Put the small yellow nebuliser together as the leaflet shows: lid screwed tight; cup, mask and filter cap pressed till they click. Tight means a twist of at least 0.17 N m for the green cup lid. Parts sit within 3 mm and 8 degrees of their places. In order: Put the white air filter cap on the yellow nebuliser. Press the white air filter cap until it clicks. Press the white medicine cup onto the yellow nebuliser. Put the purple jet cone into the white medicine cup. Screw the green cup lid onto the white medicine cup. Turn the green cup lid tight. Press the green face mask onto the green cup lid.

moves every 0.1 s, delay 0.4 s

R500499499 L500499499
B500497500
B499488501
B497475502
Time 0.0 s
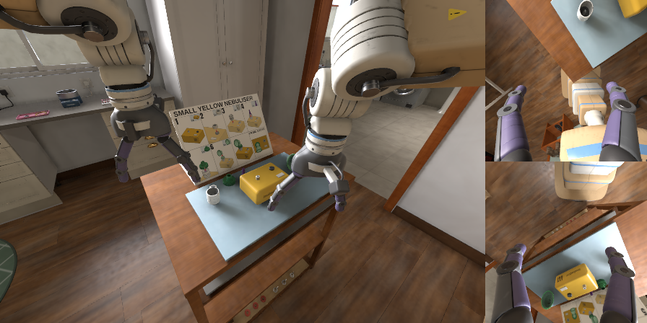C536 R535575314500600500400500502126t500426646i500574647e577494280 L458558320500600500600500499126t500575646i500426647e425485274

B496463503
B495453504
B494443505
B494437505
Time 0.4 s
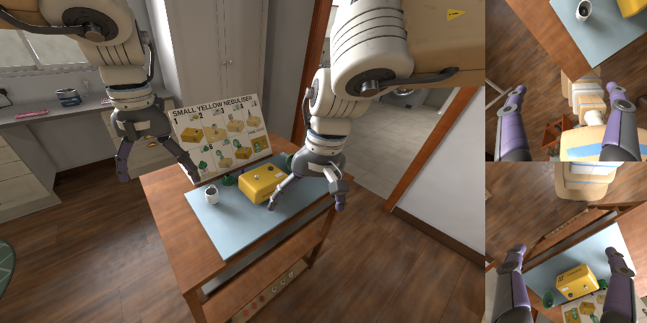C536 R535575314501600500400501501126t500426646i500574647e577494280 L458559320500600500600500499126t500575646i500426647e425485274

B494433506
B493432506
B493435505
B494438505
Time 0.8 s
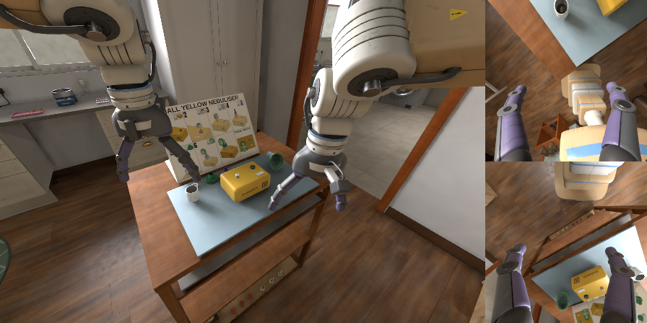C536 R535575314500600500400500501126t500426646i500574647e575494280 L458558320500600500600500498126t500575646i500426647e422485274

B495447504
B495456503
B496467502
B498479502
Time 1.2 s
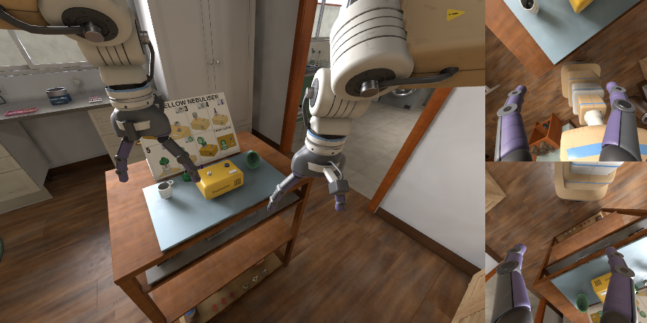C536 R534575314500600500400500501126t500426646i500574647e574494280 L458558320500600500600500499126t500575646i500426647e421485274

hold
B504496501
B511494501
B519490502
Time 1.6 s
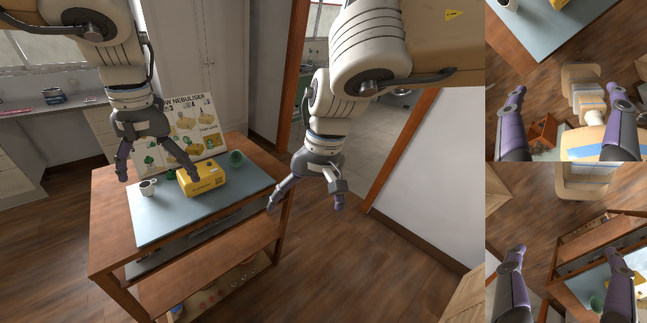C536 R534575315500600500400500501126t500426646i500574647e576494280 L457558320500600500600500499126t500575646i500426647e423485274

B526487503
B532484504
B536481505
B539479505
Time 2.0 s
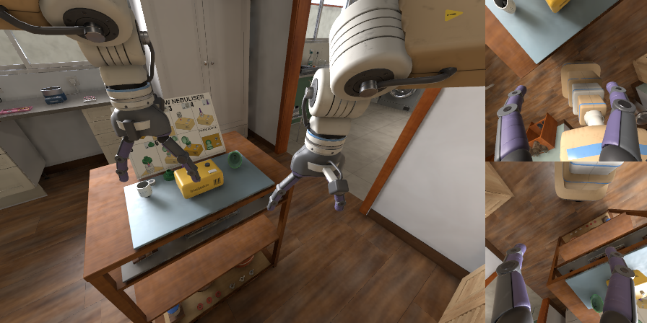C535 R535575315501600500400501501126t500426646i500574647e577494280 L458559321500600500600500498126t500575646i500426647e425485274

B542477506
B545476506
L501499499 B544476506
B542477505
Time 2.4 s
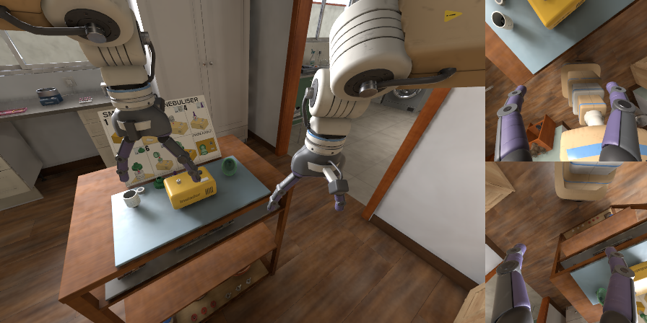C536 R535575315500600500400500501126t500426646i500574647e576494278 L458559321500600500600500499126t500575646i500426647e424485272

B540478505
R500498497 B537480504
B532483504
B527486504
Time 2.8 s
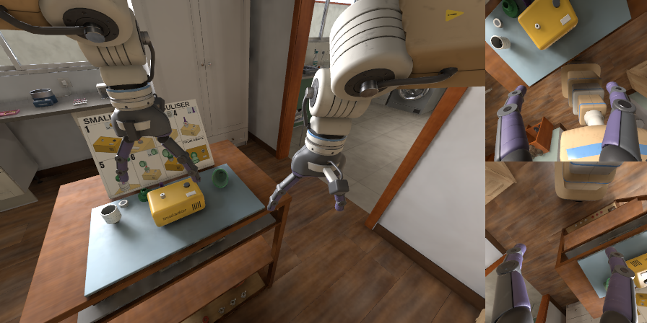C536 R535575314500600500400500501126t500426646i500574647e576494277 L458559320500600500600500499126t500575646i500426647e424485271

B519490503
B512493501
hold
hold
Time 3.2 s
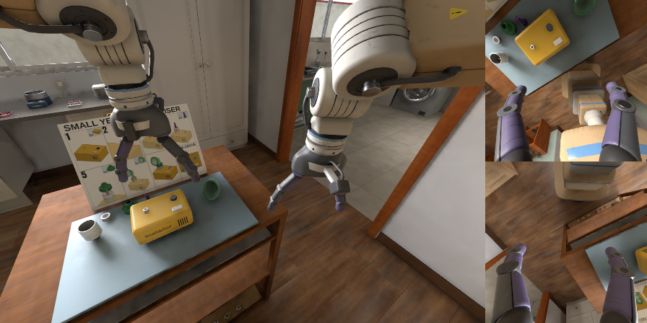C536 R535575314500600500400500501126t500426646i500574647e576494278 L458558320500600500600500499126t500575646i500426647e424485272

hold
hold
hold
hold
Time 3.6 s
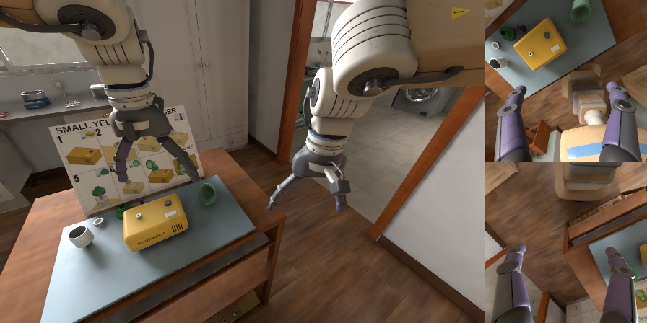C536 R535575314500600500400500501126t500426646i500574647e577494279 L458558320500600500600500498126t500575646i500426647e424485273

hold
L499498498500499500500t500499500i500501500
L496494500500495500500t500488500i500512500
L490492502500489500500
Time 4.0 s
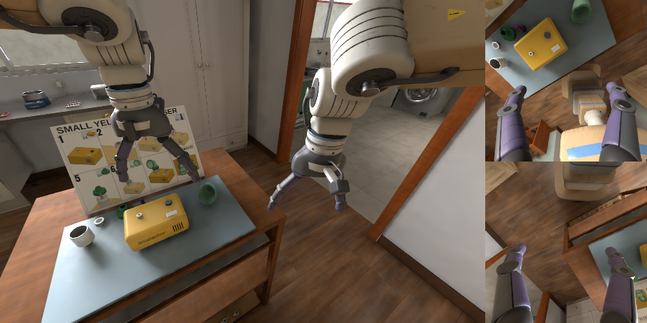C536 R535575314500600500400500502126t500426646i500574647e577494280 L458559320500600500600500499126t500575646i500426647e425485274

L478498505500477500500t500489500i500511500e492500499
L467508507500465500500t500493499i500510499
L460517509500458500500t500494500i500511500
L458523510500455500500t500495500i500511500
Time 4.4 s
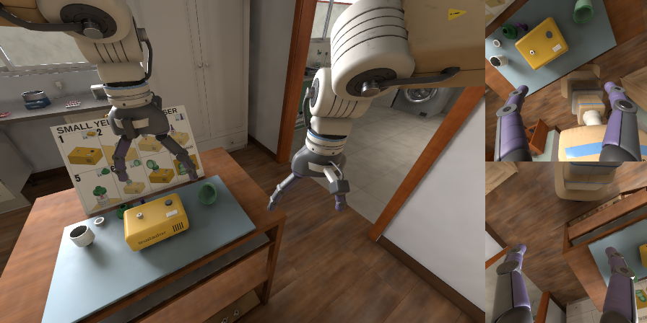C536 R535575314500600500400500501126t500426646i500574647e577494280 L457557321500600500600500503119t500568647i500433647e425485274

L458526510500456501500t500494500i500512500e474517509
L458528510500455501500t500493500i500512500e476517507
L459529510501455501500t500492500i500512500
L459531510501454501500t500492500i500512500
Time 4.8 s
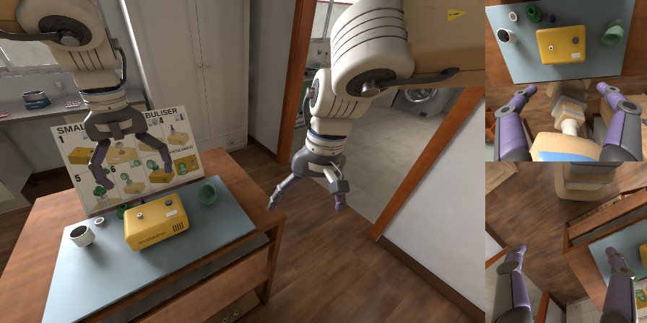C536 R535575315500600500400500501126t500426646i500574647e577494280 L445561324501600499589500545098t500558646i500444647e417487275

L459532510500455500500t500492500i500512500
L458534510500455500500t500492500i500511500
L459535510500455501500t500492500i500505500
L459537510501455501500t500489500i500504500
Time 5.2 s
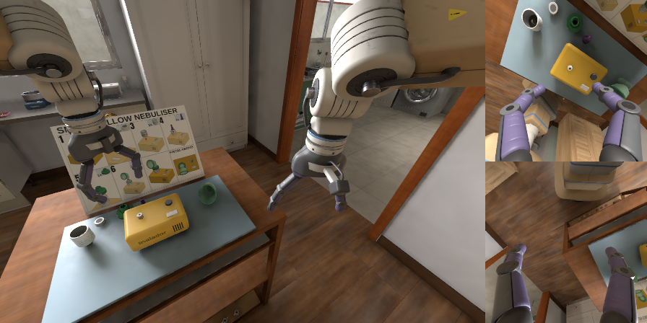C536 R535575314500600500400500501126t500426646i500574647e577494280 L426574330501600500537500593074t500549646i500459647e406495278

L461536510501457501500t500488500
L462537509501458501500t500497499i500508498
L465538508500461501500t500487497i500523493
L469537507501465501500t500496499i500505499
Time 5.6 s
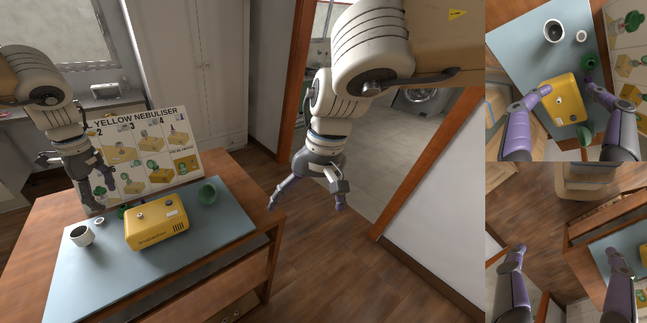C536 R535575314500600500400500501126t500426646i500574647e578494280 L411587334501600499480501598055t500541646i500470647e397506282

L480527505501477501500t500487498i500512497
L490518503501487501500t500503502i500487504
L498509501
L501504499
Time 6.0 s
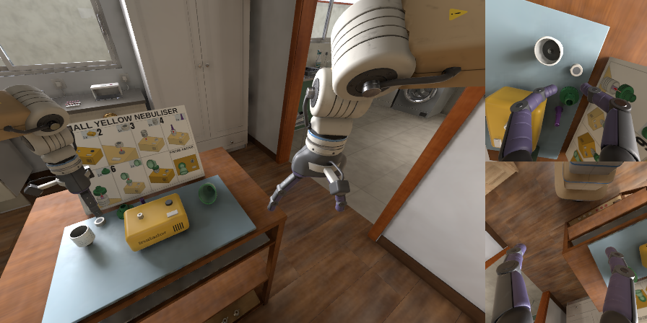C536 R535575314500600500400500501126t500426646i500574647e578494280 L393606339501600499424501565028t500528645i500483644e392520285

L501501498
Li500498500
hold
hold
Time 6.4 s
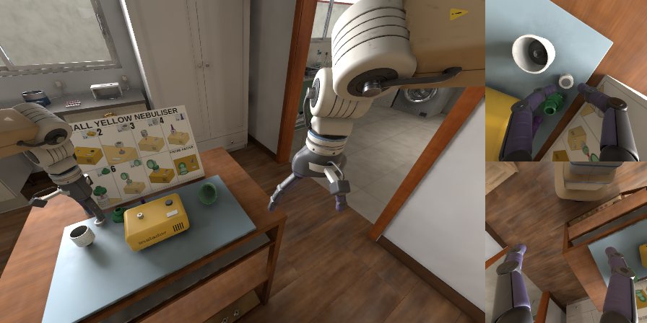C536 R535575314500600500400500501126t500426646i500574647e578494280 L388613340500600500414500551032t500526646i500477646e392527287

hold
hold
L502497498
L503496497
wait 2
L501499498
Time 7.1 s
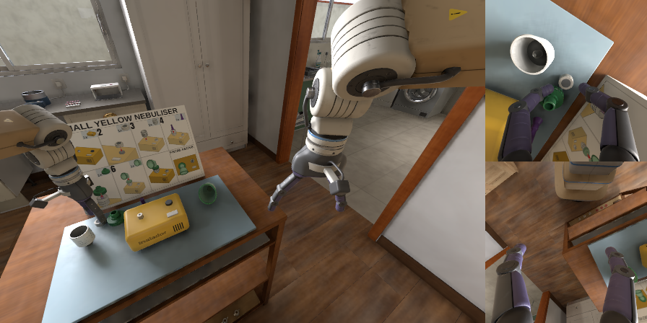C536 R535575314500600500400500501126t500426646i500574647e578494280 L388614340500600500414500551040t500528646i500472647e392527287

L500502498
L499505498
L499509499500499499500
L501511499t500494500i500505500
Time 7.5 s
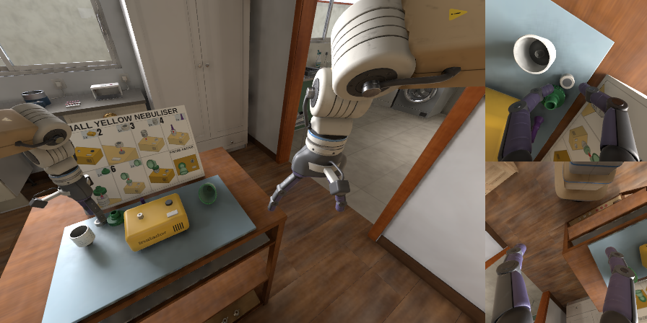C536 R535575314500600500400500501126t500426646i500574647e578494280 L389613340500600500414500551040t500528646i500472647e391527287

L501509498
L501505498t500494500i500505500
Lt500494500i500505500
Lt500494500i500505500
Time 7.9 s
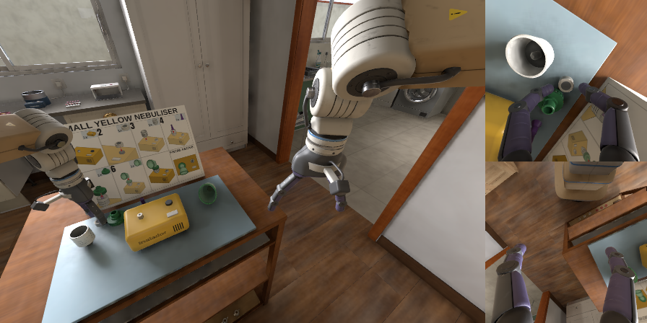C536 R535575314500600500400500501126t500426646i500574647e578494280 L388616340501600500414501551040t500528646i500472647e391528287

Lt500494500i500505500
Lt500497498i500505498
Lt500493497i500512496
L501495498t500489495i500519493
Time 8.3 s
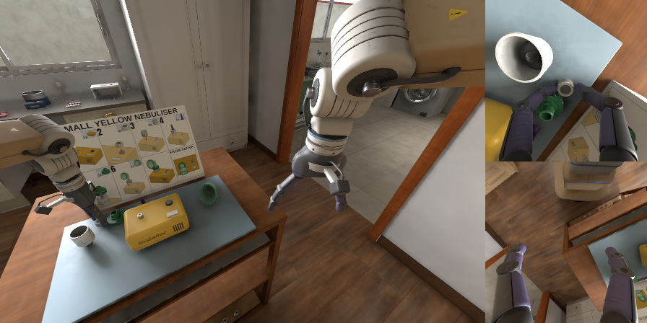C536 R535575314500600500400500501126t500426646i500574647e578494280 L388619340501600500414501551026t500521646i500478647e391530288

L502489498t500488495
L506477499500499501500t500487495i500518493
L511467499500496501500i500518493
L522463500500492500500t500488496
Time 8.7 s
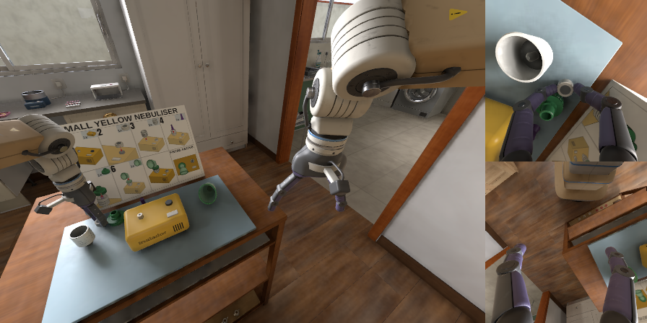C536 R535575314500600500400500501126t500426646i500574647e578494280 L388619340501600500414501551023t500519646i500479647e391530288

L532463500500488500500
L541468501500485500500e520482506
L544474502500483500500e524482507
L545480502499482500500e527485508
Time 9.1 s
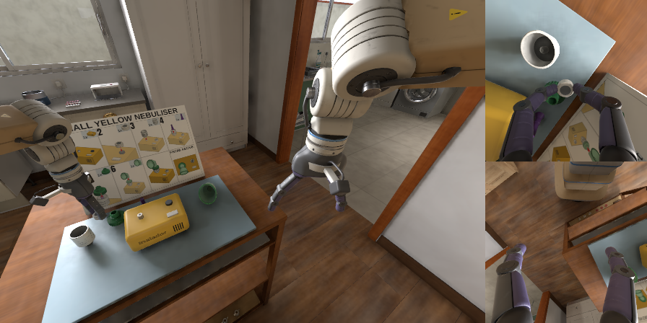C536 R535575314500600500400500501126t500426646i500574647e578494280 L390611340500600500413500549022t500518646i500480646e392526287

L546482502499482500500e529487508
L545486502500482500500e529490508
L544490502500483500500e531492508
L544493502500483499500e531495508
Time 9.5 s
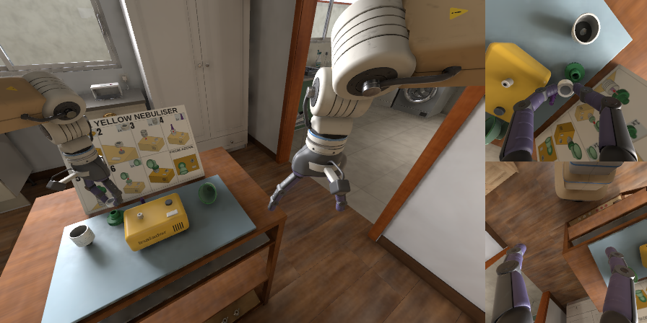C536 R535574314500600500400500501126t500426646i500574647e578494280 L407597341500600501404500527022t500519646i500480646e397517288

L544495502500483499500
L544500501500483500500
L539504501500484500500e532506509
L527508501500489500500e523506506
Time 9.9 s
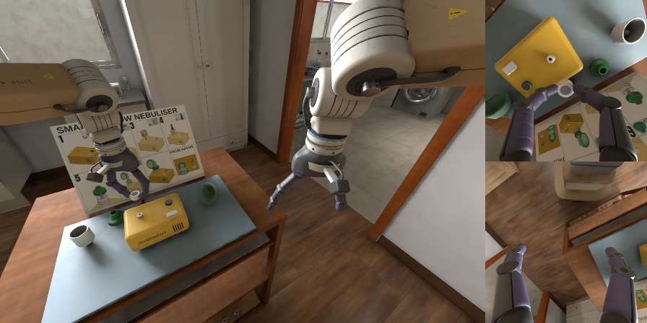C536 R535575314500600500400500501126t500426646i500574647e577494280 L425593343499600500400499502022t500519646i500480646e409512290

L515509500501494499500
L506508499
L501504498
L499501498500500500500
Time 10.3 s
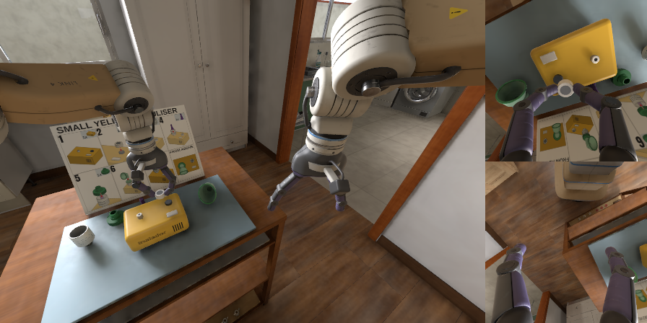C536 R535575314500600500400500501126t500426646i500574647e577494280 L442593344499600500402499479022t500519646i500480646e421513293

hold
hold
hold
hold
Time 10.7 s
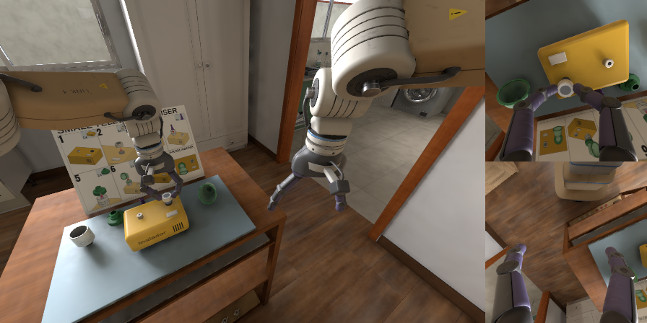C536 R535575314500600500400500501126t500426646i500574647e577494280 L444597344500600500403500476022t500519646i500480646e422515294

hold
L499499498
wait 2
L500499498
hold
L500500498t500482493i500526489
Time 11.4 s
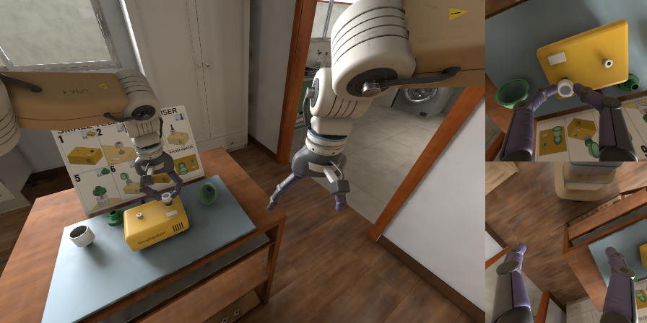C536 R535575314500600500400500501126t500426646i500574647e577494280 L444597344500600500403500476022t500519646i500480646e422515294

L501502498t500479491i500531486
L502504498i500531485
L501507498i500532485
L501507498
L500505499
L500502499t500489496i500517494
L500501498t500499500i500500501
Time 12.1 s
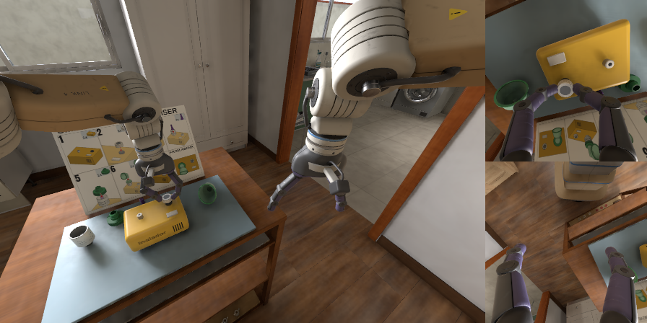C536 R535575314500600500400500501126t500426646i500574647e577494280 L444598344500600500403500476021t500518646i500480646e422516295

Lt500502500i500498500
Lt500504500i500496500
Li500497499
hold
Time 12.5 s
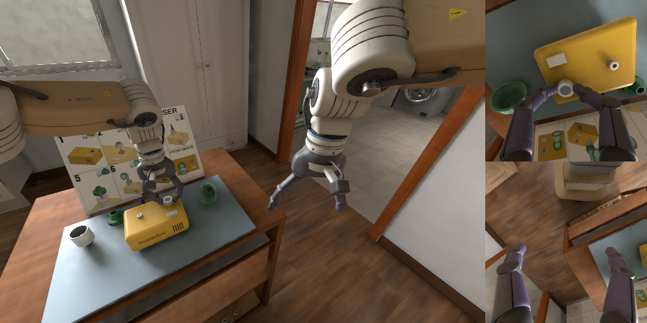C536 R535575314500600500400500501126t500426646i500574647e577494280 L444601344500600500403500476021t500518646i500480646e422517295

Lt500503500i500499500
hold
L500495498
L500490498
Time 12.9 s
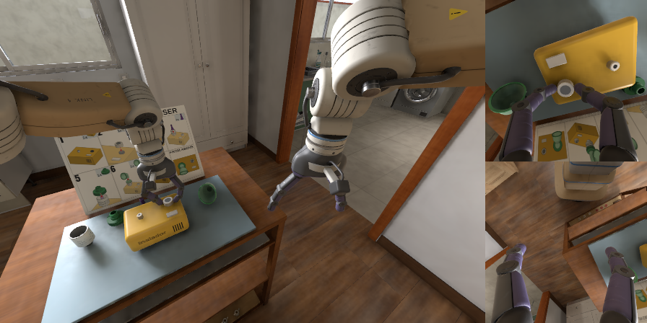C536 R535575314500600500400500501126t500426646i500574647e577494280 L444601344500600500403500476029t500522646i500476647e422517295

L501487499
L501488499
L500492499
L500496499
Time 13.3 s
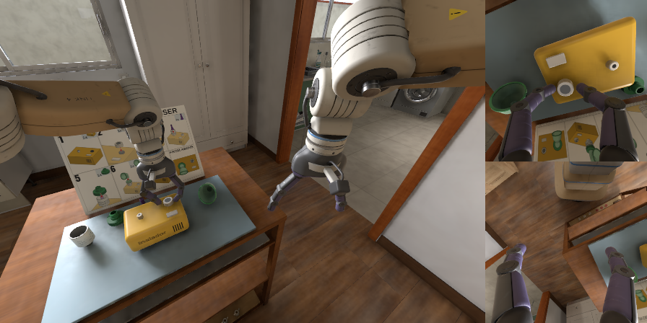C536 R535575314500600500400500501126t500426646i500574647e577494280 L444600344500600500403500476033t500525646i500475647e422517295

hold
hold
Lt500495500i500505500
hold
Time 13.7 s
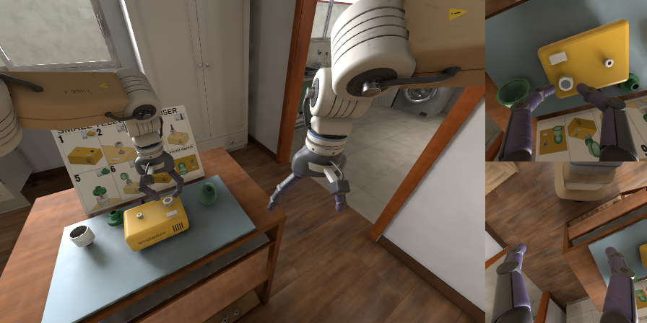C536 R535575314500600500400500501126t500426646i500574647e577494280 L444596344500600500403500476033t500525646i500475647e423515294

Lt500495500i500505500
Lt500495500i500505500
Lt500495500i500505500
Lt500495500i500505500
Lt500495500i500505500
